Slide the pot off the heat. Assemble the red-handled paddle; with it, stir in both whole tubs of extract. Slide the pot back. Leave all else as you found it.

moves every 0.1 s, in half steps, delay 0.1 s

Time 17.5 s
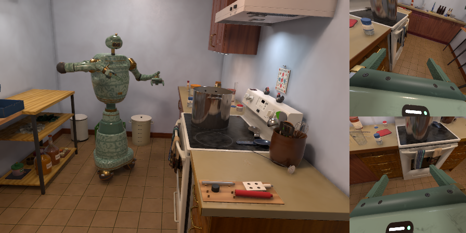C518 R393589749587547488496481402110e274570741 L464618872519528406402502481110e399614969

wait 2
L504498498500500497500
L510496493500498493500
L516494487499496487500
L522490483498496482500
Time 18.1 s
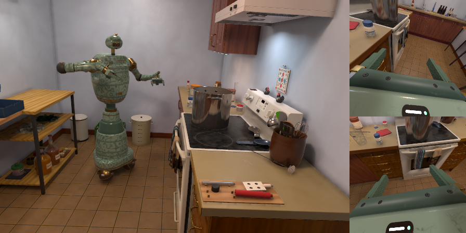C518 R393590749587547488496481402110e274570741 L466618870521527406402508480110e400615968

L528484478499494477500
L533480474499494470500
L536474469498494464500e528512481
L539466466496492460500e532510479
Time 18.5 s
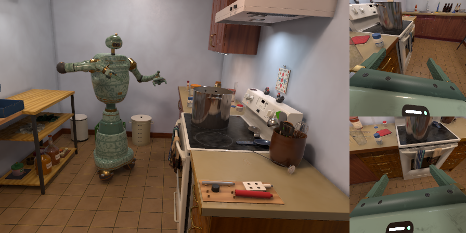C518 R393590749587547488496481402110e274570741 L473613864531521407407529476110e406618964

L539454462495490455500e536512474
L539442459495490448500e539514469
L537428455494490442500e544512465
L529416452493490437500e548508463
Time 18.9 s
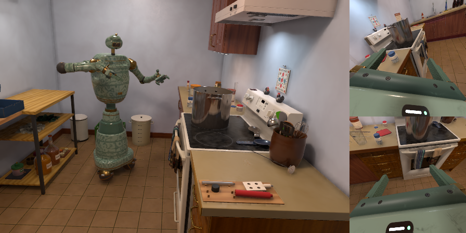C518 R393590749587547488496481402110e274570741 L482601855542503409427561468110e415621957

L517402451491490430500e551504460
L506388450490490424500e554500458
L489380450488492420500e556492456
L468370452486492412500e558486456
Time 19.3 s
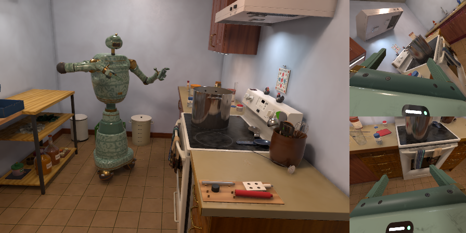C518 R393590749587547488496481402110e274570741 L484577843541473413474588460110e427621948

L444368455484492408500
L420374458482496404500
L397384462480498400500e559460461
L375400468480500397500e556458459
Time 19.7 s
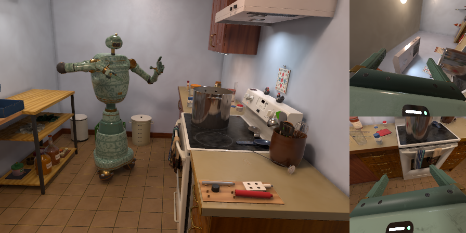C518 R393590749587547488496481402110e274570740 L467549833513441420540577450110e440615938

L358420473480502393500e555450461
L350450477480504390500e553442467
L349484481481506388500e548436470
R499498502 L352514488482510387500e544430472
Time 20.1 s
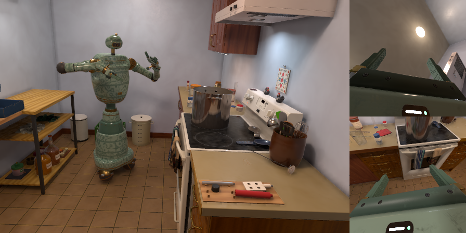C518 R393590749587547488496481402110e274570740 L435537827459442430580514442110e451604930

L368544492485512389500e538428478
L388570499489512387500e533424482
L413588505491512385500e527420490
L444600510491510388500e518420498
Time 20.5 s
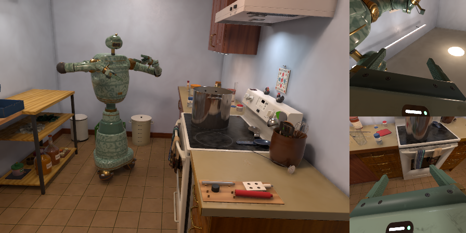C518 R393590749587547488496481402110e274570741 L410551826422489439557446438110e458588926

L475604514493510389500e512422504
L507598517496510394500e508426506
L536590518500510400500e504432508
L558578519503508406500e499436512
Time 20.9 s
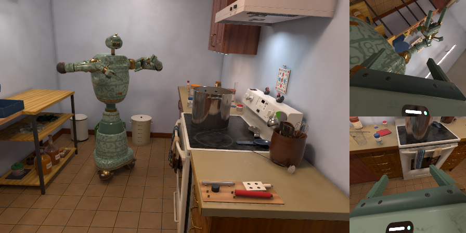C518 R393590749587547488496481402110e274570741 L411573829433549444495422438110e460573927

L573562522505504410500e495440514
L585544526506502416500e491444516
L592526526508500423500e492446519
L594514527510498431500e488454516
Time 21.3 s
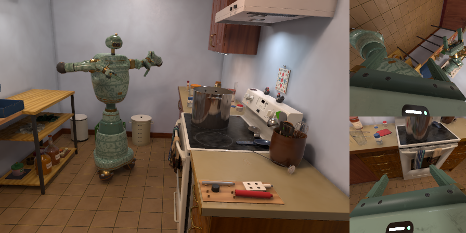C518 R393589749587547488496481402110e274570741 L429584835475582448448444436110e458560931

L590500529511496436500e488460514
L582490529510494444500e488464514
L572484529507492451500e486468517
L564478528508492457500e490476515
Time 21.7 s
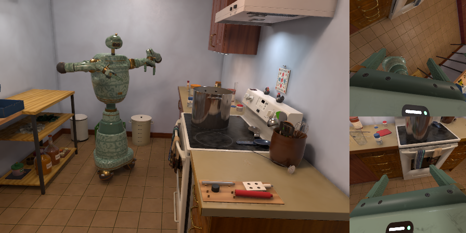C518 R393589749587547488496481402110e274570741 L448583841514588455433475430110e455553935

L556476525507492463500e490480510
L547478521506494470500
L535480520505494476500
L526484516504494481500
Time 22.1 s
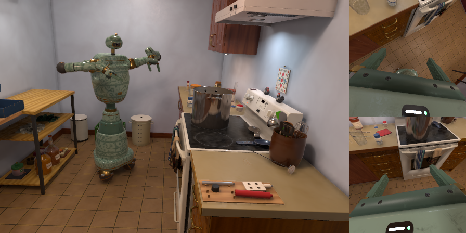C518 R393589749587547488496481402110e274570741 L458578847537584460433495426110e453549937

L517488510502496487500
L509492504502498494500
L503496502
hold
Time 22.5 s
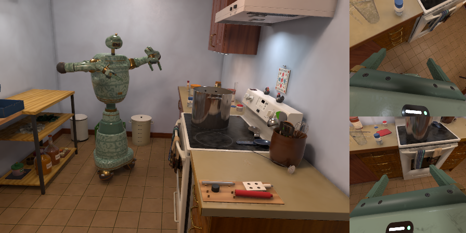C518 R393589749587547488496481402110e274570741 L461576848543582462434500425110e453548938

hold
R500498500
R503494500502500497500
R509484501504502491500
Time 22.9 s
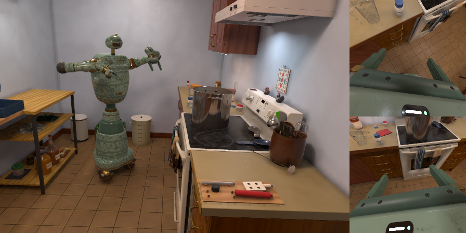C518 R393589749588546488496482402110e274570741 L461576848543582462434500425110e453548938

R515474503506502485500
R520462507511500478500
R525450510512500472500
R527440514516498467500e512512494
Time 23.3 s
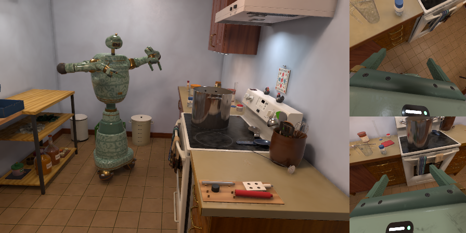C518 R397581750594533490493490401110e276572740 L461576848543582462434500425110e453548938

R528430520518494464500e510508493
R528422530521488461500e516510492
R524416542523482457500e521512491
R517416552523476460500e523512489
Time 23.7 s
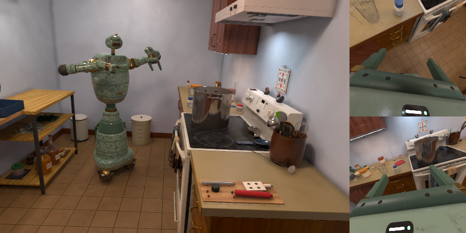C518 R403564756600505502501508400110e279574738 L461576848543582462434500425110e453548938

R510416566524466463500e525512489
R502418580523458467500e531510488
R493428593520450472500e532504486
R483444603514444483500
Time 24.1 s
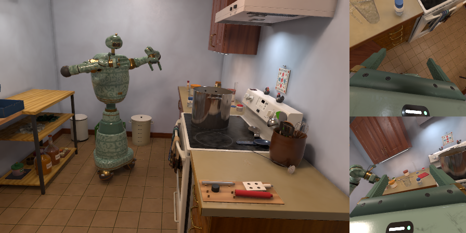C518 R404547774593478530535521409110e286576735 L461576848543582462434500425110e453548938

R477466611508438496500
R470486611503438507500e546500486
R467512609494438518500e545496485
R467538599485444531500e544482487
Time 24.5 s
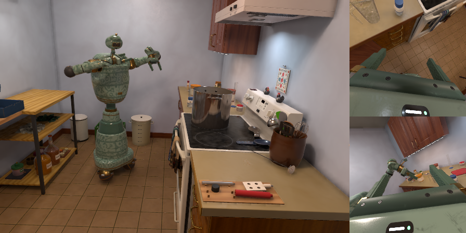C518 R396545801567485573574527438110e295575732 L461576848543582462434500425110e453548938

R467558585476452544500e543472488
R470578562467464553500e543472491
R478592538461478558500e543468494
R487596511456494562500e542462496
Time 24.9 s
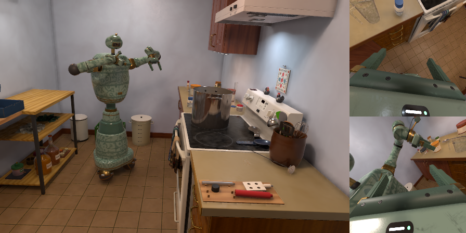C518 R391563812546529584572544446110e305569730 L461576848543582462434500425110e453548938

R495594487450510563500e538452498
R504586463451526559500e538454502
R510572444451540551500e532454503
R515558427452550544500e531448508
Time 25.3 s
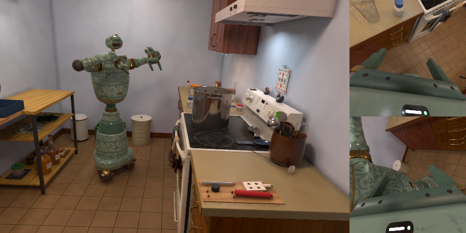C518 R392580805540569560542545421110e313559731 L461576848543582462434500425110e453548938

R517540417454558534500e525446510
R516522411457564523500e521450512
R515504413462564515500e519458511
R515490417467564506500
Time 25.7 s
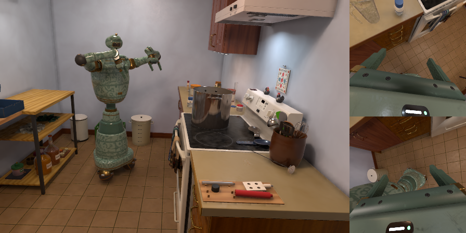C518 R396585783542590509486517402110e317549733 L461576848543582462434500425110e453548938

R512482425471560499500
R507476434475554494500
R506472443479548492500
R505472455483542490500
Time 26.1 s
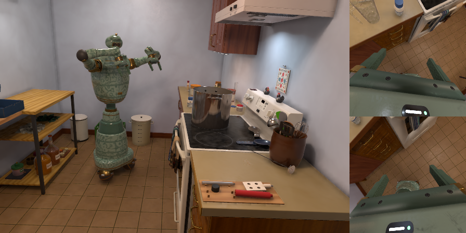C518 R398581770543588479452503412110e319541736 L461576848543582462434500425110e453548938

R503476465485534490500
R501480474490524490500
R500486483493516493500
R499492492
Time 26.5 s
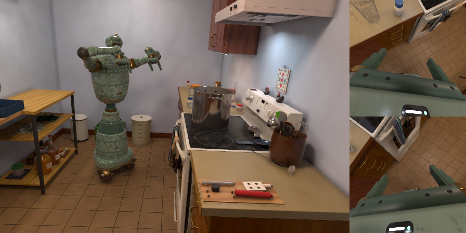C518 R399576764543582463435500424110e320537737 L461576848543582462434500425110e453548938

R498498499498502499500
hold
hold
hold
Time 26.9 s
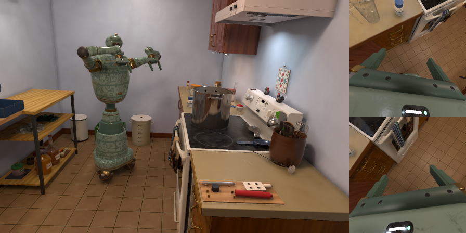C518 R399576763543582462434500425110e320536738 L461576848543582462434500425110e453548938

B501499500
B502498501
B503496502
B504495503
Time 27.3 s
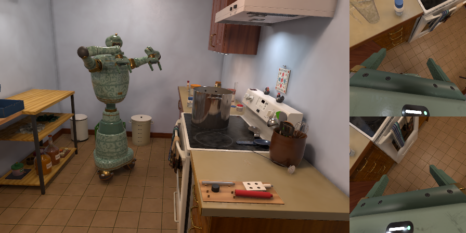C518 R399576763544582462434500425110e320536736 L461576847543582462435500424110e453548937

B506493504
B508491505
B509489505
B510488506
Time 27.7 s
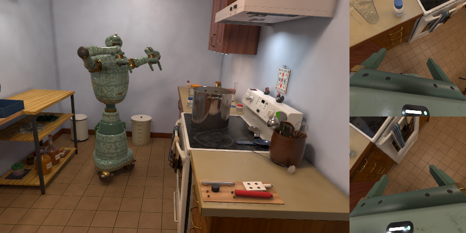C518 R401576758544582463435500424110e322536731 L462576844543582463436500424110e452548934

B512486507
B513485508
B514483509
B515481509
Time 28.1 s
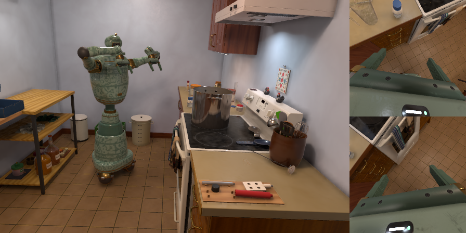C518 R404576751545582464437500422110e326536722 L463576838544582464437500422110e451548927

B517480510
L498500499 B518479511
B519478512
B520477512
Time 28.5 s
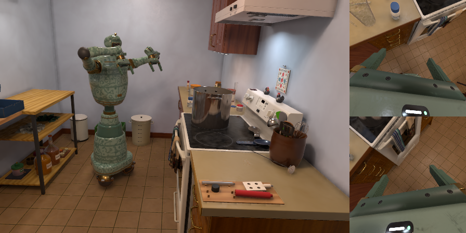C518 R409576741546582465440500420110e332536709 L465576830546582466440500420110e450548919

B521475512
B523473513
B524472514
B524472515
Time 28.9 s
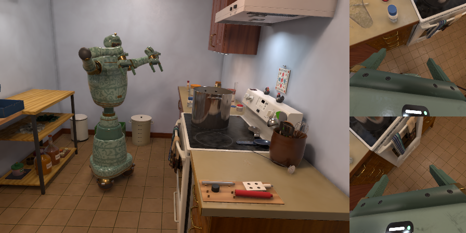C518 R415576728548582467443500418110e340536694 L467576820547582468443500418110e449548908

B525471516
B526470516
B527468516
B528467516
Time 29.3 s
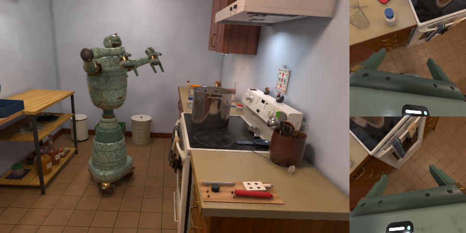C518 R425576713549582470448500415110e350536676 L471576807549582470448500414110e448548896

B529467517
B529467517
B529465518
B530465518
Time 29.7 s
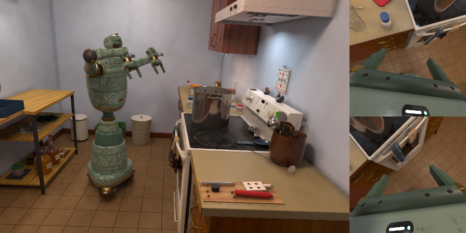C518 R434576700551582472452500412110e362536657 L476576796550582473452500412110e448548882

B531464519
B531464518
B531464519
B531464519
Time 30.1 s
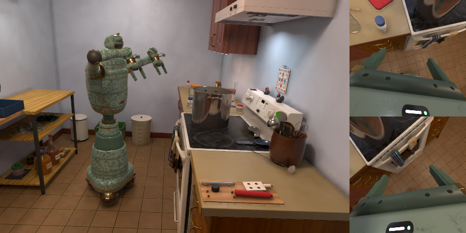C518 R445576684552582476457500410110e376536638 L482576783552582476457500409110e449548867

B532463519
B532463519
B531464519
B532463519
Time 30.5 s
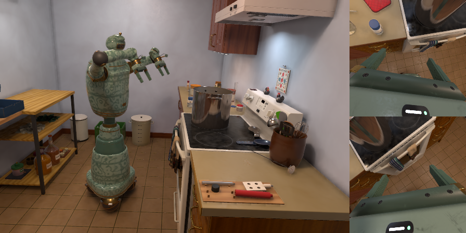C518 R458576669554582479463500407110e391536619 L488576770553582479463500407110e451548852

B532463519
B531464518
B531464519
B531464519
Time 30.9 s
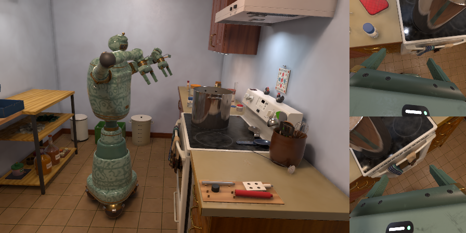C518 R473576653555582482469500405110e408536601 L497576756554582482469500405110e453548837

B530465518
B530465518
B530465518
B529466517
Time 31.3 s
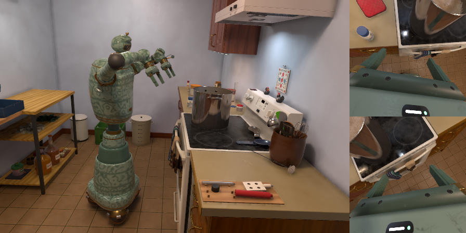C518 R485576642556582485474500403110e425536584 L503576746555582485474500403110e457548823

B528467516
B528468517
B527469517
B526469516
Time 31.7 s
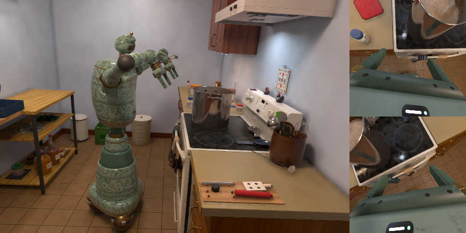C518 R498576631556582488479500402110e441536570 L511576735556582488479500402110e460548810

B525470515
B525472514
B523473514
B522474513
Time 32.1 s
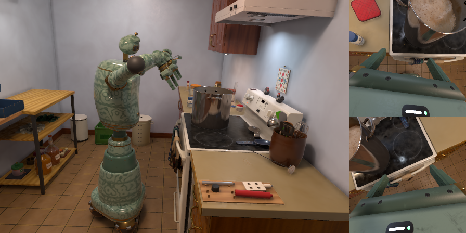C518 R510576622557582490483500401110e456536558 L519576727556582490484500401110e464548799

B521475513
B520477512
B519478511
B518479510
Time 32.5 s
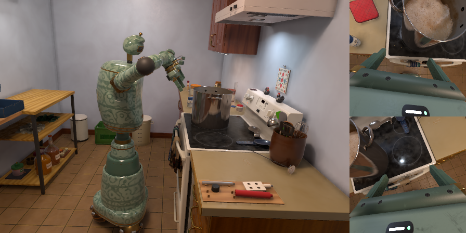C518 R520576615557582493487500401110e469536549 L525576719556582493487500401110e468548790

B517480510
B515482510
B514483509
B513485508
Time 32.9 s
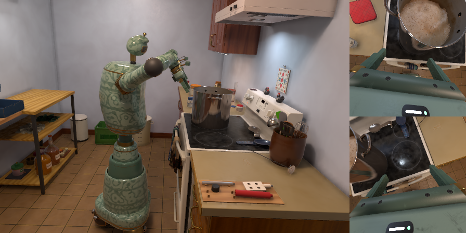C518 R529576609557582495490500400110e479536542 L530576714557582494491500400110e471548783

B511487507
B510488506
B509489505
B507491504
